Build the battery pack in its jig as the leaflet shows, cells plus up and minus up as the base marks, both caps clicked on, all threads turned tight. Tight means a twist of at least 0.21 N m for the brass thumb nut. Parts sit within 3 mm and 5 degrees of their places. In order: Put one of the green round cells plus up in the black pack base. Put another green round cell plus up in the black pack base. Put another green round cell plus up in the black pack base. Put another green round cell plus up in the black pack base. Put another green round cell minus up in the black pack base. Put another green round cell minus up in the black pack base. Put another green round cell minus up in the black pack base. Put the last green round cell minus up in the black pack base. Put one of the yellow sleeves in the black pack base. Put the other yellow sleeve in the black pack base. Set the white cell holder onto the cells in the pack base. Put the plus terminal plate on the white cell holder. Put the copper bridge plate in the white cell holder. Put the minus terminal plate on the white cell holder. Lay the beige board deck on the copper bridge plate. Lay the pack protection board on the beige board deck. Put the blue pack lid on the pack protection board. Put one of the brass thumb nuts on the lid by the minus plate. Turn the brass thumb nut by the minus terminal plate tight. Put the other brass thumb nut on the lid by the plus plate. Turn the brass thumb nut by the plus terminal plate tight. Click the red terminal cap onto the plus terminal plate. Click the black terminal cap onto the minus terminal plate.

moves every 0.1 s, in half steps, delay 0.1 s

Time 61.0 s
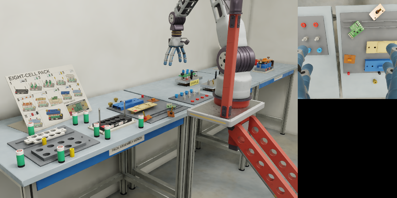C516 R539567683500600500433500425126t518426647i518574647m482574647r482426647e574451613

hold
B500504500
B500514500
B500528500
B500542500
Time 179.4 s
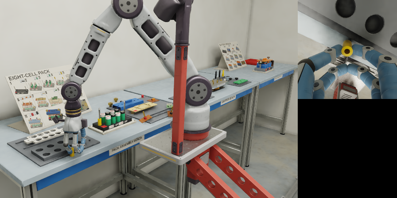C516 R427630515500600500520500598011t519487646i518514646m482506643r482495643e480489526

R525456568500486500500
R539462593501482499500
R545468608501480499500
R546470615499478499500
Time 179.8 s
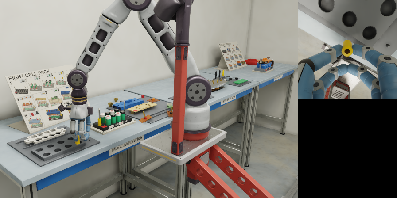C516 R432620528500600500512500599011t519487646i518514646m482506643r482495643e488482534

R545470616500478500500
R545470616501478499500
R546470615501478499500
R546470615501478499500
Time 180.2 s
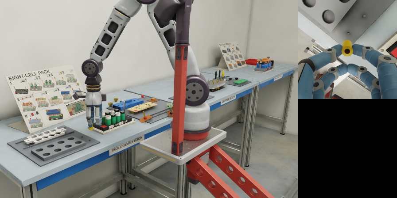C516 R442614552500600499496501600011t519487646i518514646m482506643r482495643e499476546

R546470615501478499500
R545470616501478499500
R545470616500478500500
R545470616501478499500
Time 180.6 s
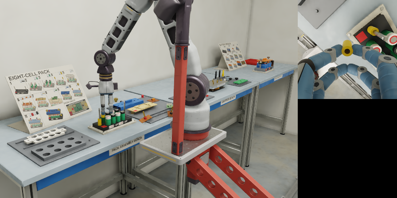C516 R452608576500600499480501598011t519487646i518514646m482506643r482495643e509473554

R546470617503478500500
R545470616503478500500
R545470616501478499500
R539474608501480499500
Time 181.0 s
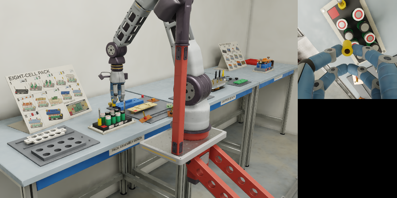C516 R462601600500600499465500594011t519487646i518514646m482506643r482495643e516471561

R537478593501482499500
R525492565501486499500
R514508540501492499500
R506510517
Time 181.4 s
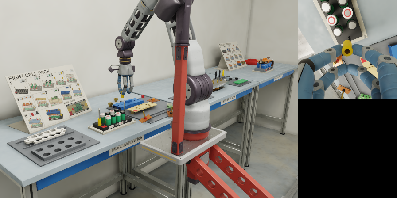C516 R470597619500600500454500589011t519487646i518514646m482506643r482495643e519472568

hold
hold
hold
R499502499
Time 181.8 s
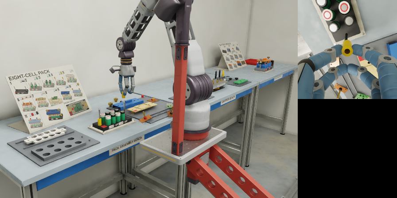C516 R471598621501600500452500588011t519487646i518514646m482506643r482495643e518473569

R500506500
R503510500
R504510499501500501500
R503510497
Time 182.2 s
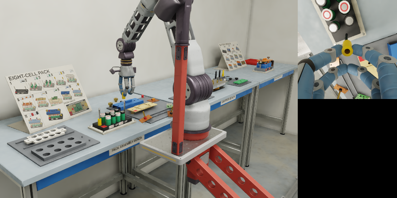C516 R471600621501600500452500588011t519487646i518514646m482506643r482495643e518473570

R503512497
R503514500
R501512501
R500510500
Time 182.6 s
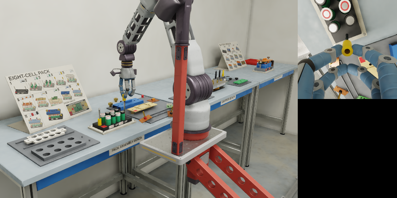C516 R472602620500600501452499588011t519487646i518514646m482506643r482495643e518473570

R500510500
hold
hold
hold
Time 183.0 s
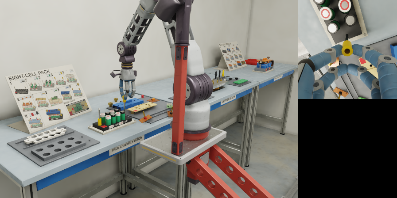C516 R472604620500600501452500588011t519487646i518514646m482506643r482495643e517474571

R500520500
R500542500
R500560500501500499500
R500564500
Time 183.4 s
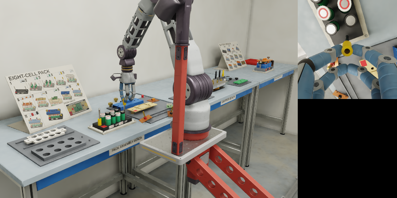C516 R472609621500600501452500588011t519487646i518513646m482506643r482495643e515475574

R499564499
R500556500
R500542500
R500528500
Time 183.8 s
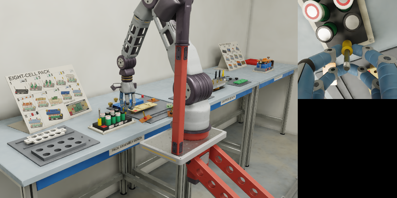C516 R472622621501600501452499588011t519487646i518513646m482506643r482495643e508480580

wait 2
R500500500
hold
Rt500512495i500482492m500490495r500510495
Rt500504499i500494498m500496499r500504499
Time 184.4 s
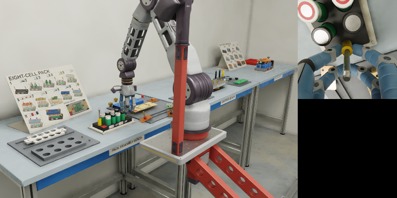C516 R472624621501600501452499588011t519487646i518513646m482506643r482495643e506482582

R499502501t500499500i500501500m500501500r500499500
hold
R500500500i500501500
Rt500500499i500501500m500501500r500499500
Rt500498500i500503500m500503500r500497500
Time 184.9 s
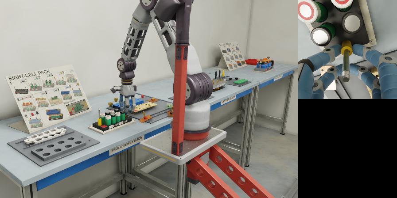C516 R472624621501600501452499588015t519484647i518515647m482507643r482493643e506482582

Rt500497500i500503500
Ri500502500
R500496500t500499500m500505501r500495501
R500478500m500506502r500494502
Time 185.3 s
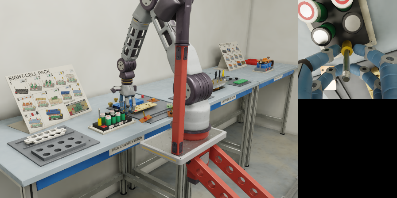C516 R472624621501600501452499588020t519482647i518518647m482510643r482490643e506482582

R500454500m500507503r500493503
R500422500
R497400500m500503501r500497501
R494392497
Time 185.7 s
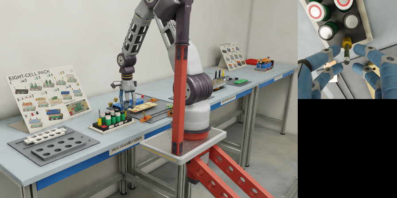C516 R472615621501600501452499588020t519482647i518518647m482516646r482484646e511478577

R489404494m500501500r500499500
R472428480499496499500
R451458465499494499500
R427490446500490500500r500499500
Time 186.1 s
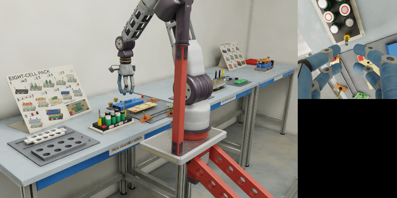C516 R469596619500600502452499588020t519482647i518518647m482518646r482482646e519472567

R412512435500490500500t500498500i500502500m500502500r500498500
R404526429499490501500t500495500i500506500m500506500r500494500
R404530429499490501500t500491500i500509500m500509500r500491500
R404530429499488501500t500490500i500511500m500511500r500489500
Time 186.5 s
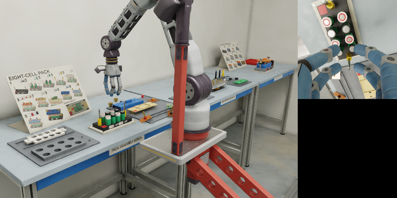C516 R452596606501600502446499584024t519480647i518520647m482520646r482480646e511474564

R404530429499488501500t500489500i500512500m500512500r500488500
R404530429499488501500t500489500i500512500m500512500r500488500
R404532429499488501500t500489500i500512500m500512500r500488500
R404532429499490501500t500489500i500512500m500512500r500488500
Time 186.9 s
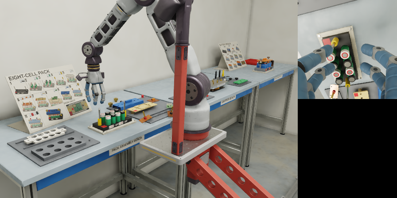C516 R431602592501600501439500579050t519467647i518533647m482533646r482467646e497479562

R404530429499490501500t500488500i500512500m500512500r500488500
R404530429500488503500t500488500i500512500m500512500r500488500
R404530429500488503500t500490500i500510500m500510500r500490500
R404532429499488501500
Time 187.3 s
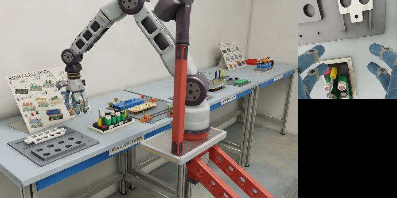C516 R411609577500600501433500574078t519453647i518547647m482546647r482453647e482488557

R404532429499490501500
R408530433499490501500
R418526440500490503500
R442528459
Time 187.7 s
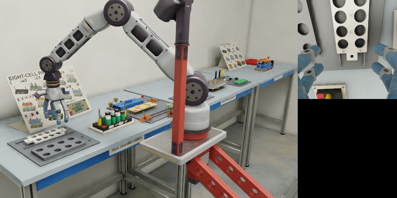C516 R391615562500600501427500568090t519447647i518553647m482553647r482447647e468499551

R466528474499496501500
R486518491
hold
R500498500
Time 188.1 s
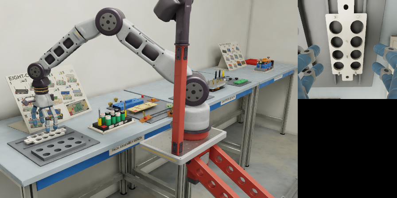C516 R382620556500600500425500566090t519447647i518553647m482553647r482447647e462507548

hold
R500504500
R501524499
R504546499
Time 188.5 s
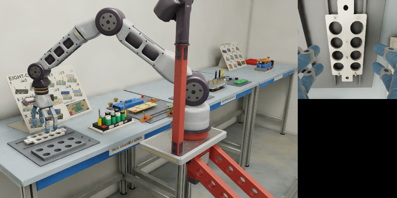C516 R382621556499600500425499566090t519447647i518553647m482553647r482447647e462507548

R504556499501500501500
R503552500
R500532500
hold
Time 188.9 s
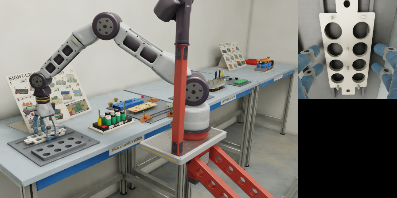C516 R383631556499600501425499566090t519447647i518553647m482553647r482447647e459511548

R500500500499500501500
Rt500504500i500499500m500498500r500502500
Rt500507500i500496500m500495500r500505500
hold
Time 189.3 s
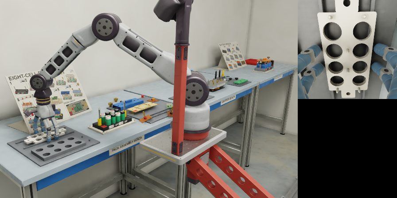C516 R383632556498600500425499566088t519449647i518553647m482552646r482448647e458511549

Rt500503500i500496500m500495500r500505500
Ri500496500m500495500r500505500
Ri500496500m500495500r500505500
Rt500501500i500496500m500499500r500501500
Rt500503500i500501500
Rt500504500i500501500
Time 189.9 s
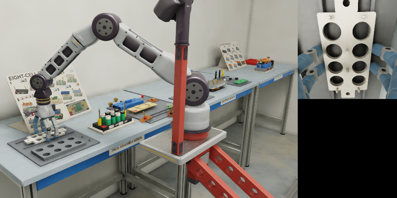C516 R383632556498600500425499566078t519454647i518548647m482547646r482453646e458511549

Ri500492500m500491500r500509500
Rt500512499i500476498m500477498r500522498
Rt500522497i500463493m500464493r500534494
Rt500524496i500463492m500463492r500537492
Ri500465492
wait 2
R500476500
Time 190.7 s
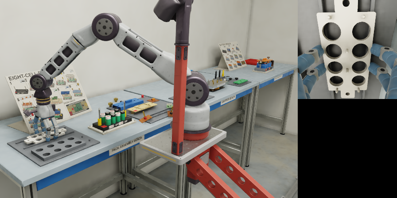C516 R383632556498600500425499566074t519455647i518545647m482544646r482455646e458511549

R500450500
R499418499
R501402501
R517400511
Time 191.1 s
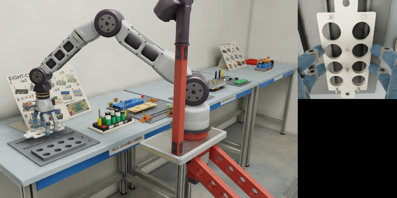C516 R383623556498600500425499566074t519455647i518545647m482544646r482455646e461507548

R537418526
R565444543
R589466558
R602484568
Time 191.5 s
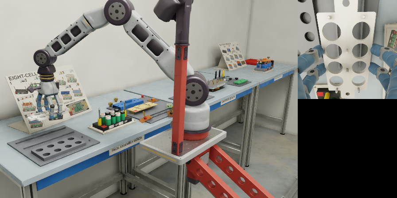C516 R390606561498600500425498566074t519455647i518545647m482544646r482455646e472495550

R605492571
R606494569
R606494570500500497500
R606496570
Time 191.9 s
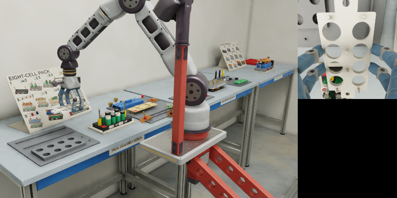C516 R412603575498600500425498566074t519455647i518545647m482544646r482455646e487484556

R607496571
R606494570
R605496568
R597496564
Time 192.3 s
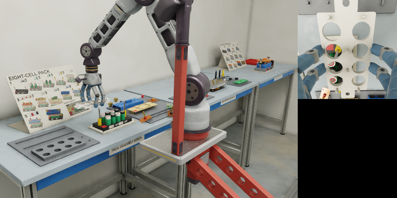C516 R434602589498600500425499566074t519455647i518545647m482544646r482455646e500477561

R588498557
R561506541
R535514524
R513512510
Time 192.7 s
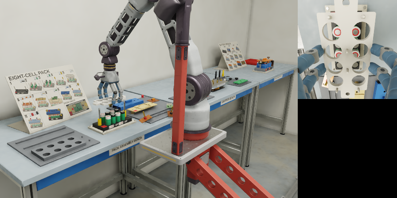C516 R452602601498600500425499566074t519455647i518545647m482544646r482455646e510474564

hold
hold
R500500500
R500502500
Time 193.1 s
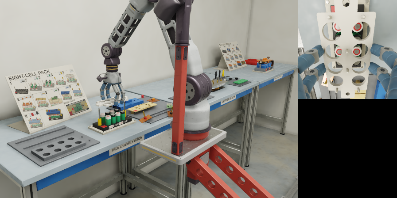C516 R454604602499600500425499566074t519455647i518545647m482544646r482455646e510474565

R500506500
R499508501
R497510503497500500500
R497512503
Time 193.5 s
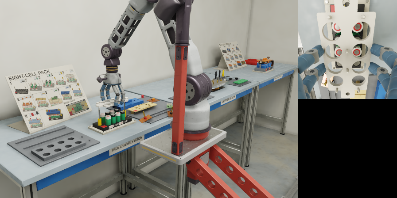C516 R454605602499600500425499566074t519455647i518545647m482544646r482455646e509475565

R499512501
R499510499
R500512500
R500512500
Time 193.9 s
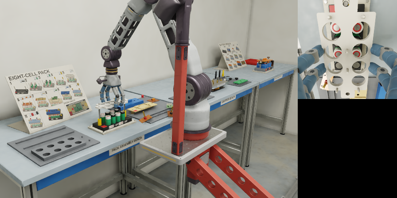C516 R453608602499600499425500566074t519455647i518545647m482544646r482455646e507476567

R500512500
R500510500
R500512500
R500512500
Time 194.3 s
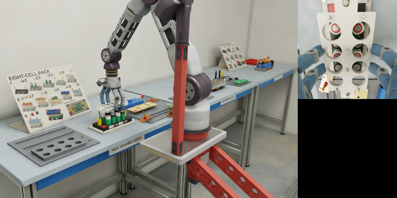C516 R454610602499600499425500566074t519455647i518545647m482544646r482455646e506477568

R500512500
R500510500
R500512500
R500512500
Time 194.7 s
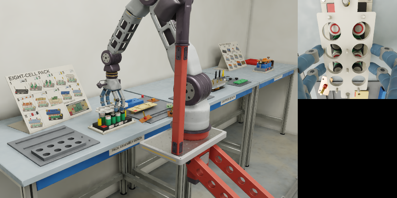C516 R453613602499600499425500566074t519455647i518545647m482544646r482455646e504478569

R500512500
R500510500
R500510500
R500512500
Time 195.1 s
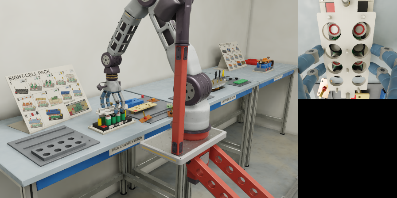C516 R454615602499600499425500566074t519455647i518545647m482544646r482455646e503479570

R500512500
R500512500
R500512500
R500512500
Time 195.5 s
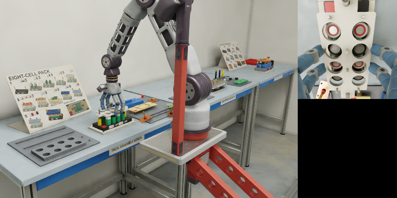C516 R453618602499600499425500566074t519455647i518545647m482544646r482455646e501480571

R500510500
R500510500
R500512500
R501512499
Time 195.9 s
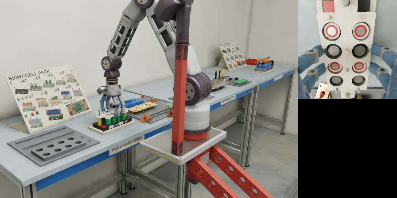C516 R453620603499600499425500566074t519455647i518545647m482544646r482455646e500481572

R500508500
R499504499
hold
R500502500
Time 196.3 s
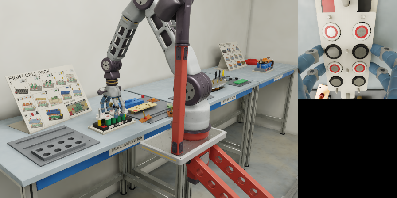C516 R453621602499600499425500566074t519455647i518545647m482544646r482455646e499482572

Rt500521497i500469494m500468494r500533494
R500504500t500510499i500485499m500485499r500515499
Rt500499500i500500501m500500501r500500501
Ri500501500m500501500r500499500
hold
R500502500t500499500i500501500m500501500r500500499
Ri500501500m500501500r500499500
R500500500t500495500i500505500m500506500r500495500
Rt500495500i500506500m500506500r500494501
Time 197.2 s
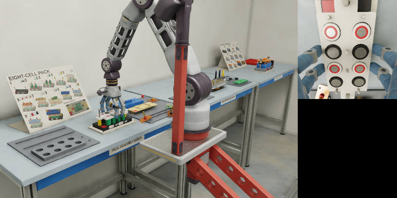C516 R453622602499600499425500566079t519452647i518547647m482547647r482452646e499482572

Ri500505500r500496500
Ri500502500m500502500r500499500
R500484500
R500464500
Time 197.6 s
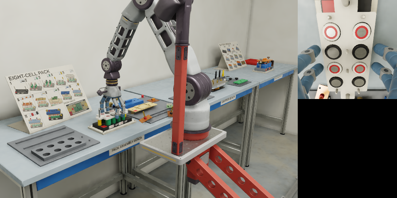C516 R453622602499600499425500566089t519447647i518552647m482552647r482447647e498482572

R510442504501496499500
R521432510504488496500
R542434520509476492500
R562450531510464487500t500502500m500499500r500501500
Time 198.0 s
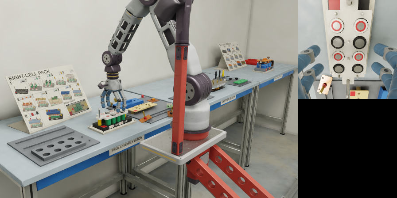C516 R456611603500600500422500563089t519447647i518552647m482552647r482447647e506477568

R578466538511456483500t500506500i500497500m500496500r500504500
R585478540513454479500t500509500i500493500m500492500r500508500
R586484541511454477500t500511500i500490500m500490500r500511500
R586486541510452476500i500489500m500489500r500512500
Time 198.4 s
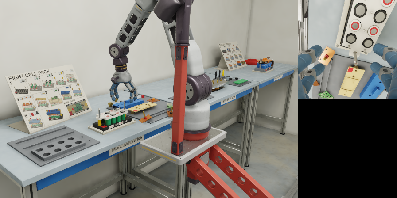C516 R471603611510599510408505538082t519452647i518550647m482549647r482451646e515472564

R581492538509456477500t500505500i500489500m500488500r500512500
R569502533507462479500t500503500i500488500m500488500r500512500
R552528527506472483500t500505500i500488500m500488500r500512500
R537554517504480487500t500508500i500488500m500488500r500512500
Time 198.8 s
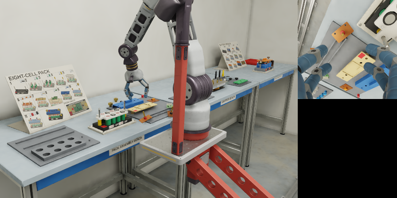C516 R488601619520596520402518509061t519460647i518537647m482536647r482464647e521471563

R518564510501490493500t500510500i500488500m500488500r500512500
R507554501t500511500i500488500m500488500r500512500
R501532501t500511500i500494500m500495500r500505500
R500512500t500511500i500494500m500495500r500505500
